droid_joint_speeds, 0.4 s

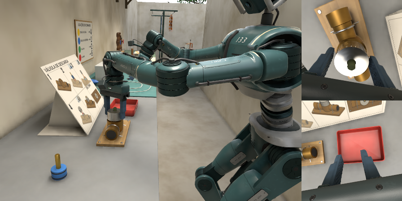R joints 71 35 -59 103 -123 92 46, 552 -139 982, 48 9 -87, 18 -98 0, 36. L joints 80 19 -79 67 78 -94 -70, 566 111 885, 0 2 -100, 89 -45 -1, 68. Torso joints 355. Base. Camera 332 897 1203, 11 -95 -31, -99 -13 3

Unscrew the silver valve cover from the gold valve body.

[0.00, 0.00, 0.00, 0.00, 0.00, 0.00, 0.00, 0.68, 0.05, 0.03, -0.09, 0.04, 0.07, 0.06, -1.98, 0.38, 0.000, 0.000, 0.000, 0.000]
